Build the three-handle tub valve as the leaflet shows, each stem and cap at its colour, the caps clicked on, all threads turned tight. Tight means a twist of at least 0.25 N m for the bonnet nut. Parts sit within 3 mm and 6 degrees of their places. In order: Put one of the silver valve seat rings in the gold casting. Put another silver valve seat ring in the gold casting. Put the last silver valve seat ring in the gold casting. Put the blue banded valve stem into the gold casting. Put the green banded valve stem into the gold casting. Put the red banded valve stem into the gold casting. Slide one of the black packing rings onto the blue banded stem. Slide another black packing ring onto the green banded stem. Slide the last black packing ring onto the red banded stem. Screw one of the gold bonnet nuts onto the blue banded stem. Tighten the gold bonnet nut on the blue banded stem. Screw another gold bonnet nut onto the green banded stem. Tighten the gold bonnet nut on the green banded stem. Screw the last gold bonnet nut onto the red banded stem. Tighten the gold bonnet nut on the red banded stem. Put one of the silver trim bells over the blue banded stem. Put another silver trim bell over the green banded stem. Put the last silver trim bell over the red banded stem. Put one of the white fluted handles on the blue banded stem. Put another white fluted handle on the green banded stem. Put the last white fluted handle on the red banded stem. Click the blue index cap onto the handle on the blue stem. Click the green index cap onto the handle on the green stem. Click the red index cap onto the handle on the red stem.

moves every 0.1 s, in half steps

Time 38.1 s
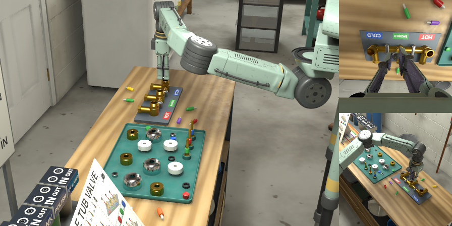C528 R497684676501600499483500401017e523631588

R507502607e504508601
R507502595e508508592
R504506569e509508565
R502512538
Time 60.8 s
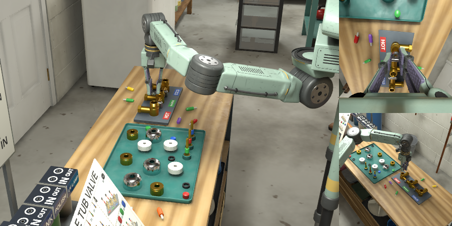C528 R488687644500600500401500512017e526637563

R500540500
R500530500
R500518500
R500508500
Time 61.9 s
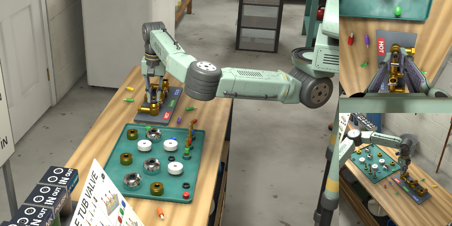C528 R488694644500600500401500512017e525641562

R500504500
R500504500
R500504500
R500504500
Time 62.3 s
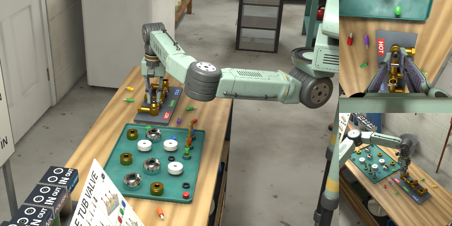C528 R488695644500600500401500512017e525641562

hold
hold
hold
R500500500500500500510
hold
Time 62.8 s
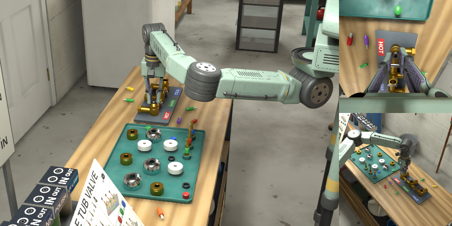C528 R488695644500600500401500512019e525641562

hold
hold
hold
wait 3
R500478500e504482499
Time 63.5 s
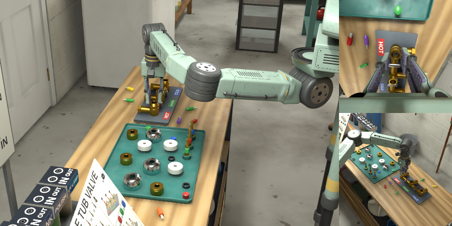C528 R488695644500600500401500512028e525641562

R504454497
R515444485
R528454466
R547472441
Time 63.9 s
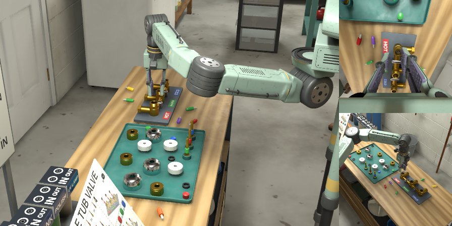C528 R491686641500600500401500512028e528636559

R564490424e540490414
R572500414e549492408
R574502410
R575500409
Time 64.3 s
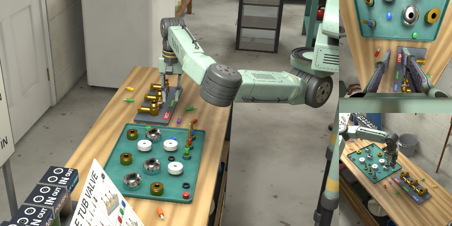C528 R505684624499600500401499512028e538635540

R574500412e566506415
R569502419
R559508429
R536522456
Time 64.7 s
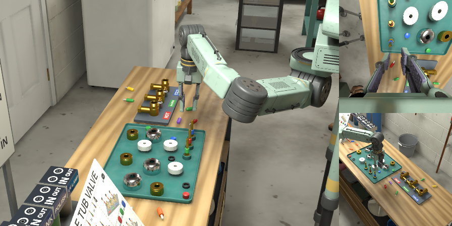C528 R519685607499600501401499512028e551637523

R520532478
R507524493
hold
hold
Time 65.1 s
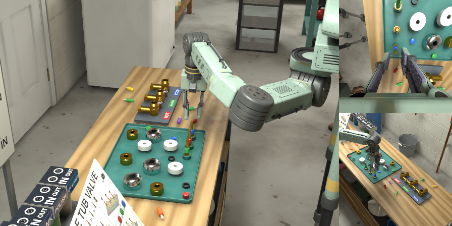C528 R522689604500600500401500512028e554640520

hold
hold
R500520500e500502500
R500542500
R498558500
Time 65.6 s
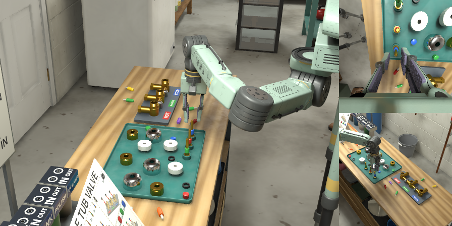C528 R522692604500600500401500512028e553642520

R500562500
R500550500
R500534500
R500518500
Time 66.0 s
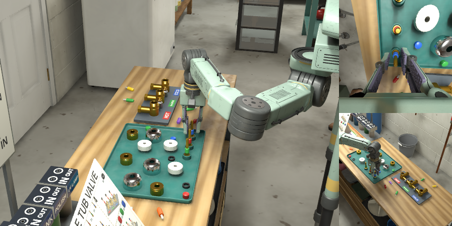C528 R522704604500600500401500512028e553648519

hold
hold
R500500500500500500481
R500500500
hold
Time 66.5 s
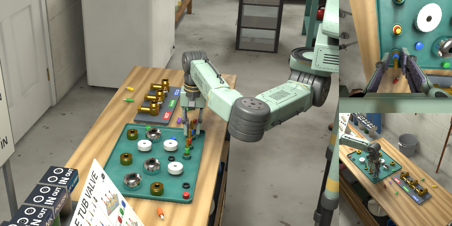C528 R522704604500600500401500512027e553648519

hold
hold
hold
hold
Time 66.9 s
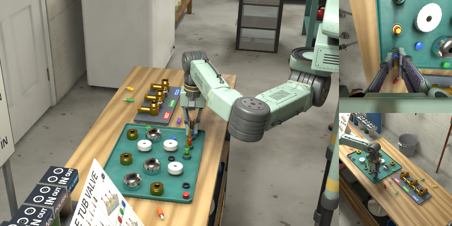C528 R522704604500600500401500512012e553648519

R500500500500500500496
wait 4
R500480500e502478502
R498458502e501470504
R495438517
